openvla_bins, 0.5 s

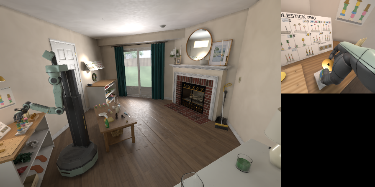R -1531 357 1451, -12 99 -7, -91 -8 40, 27, tips 22 24 130, 23 86 131, 8 54 76, -14 51 68. Base. Camera 853, -4 -96 -29

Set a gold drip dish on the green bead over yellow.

128 141 132 128 128 128 26 128 128 128 128 128 128 128 128 128 128 128 128 128 128 128
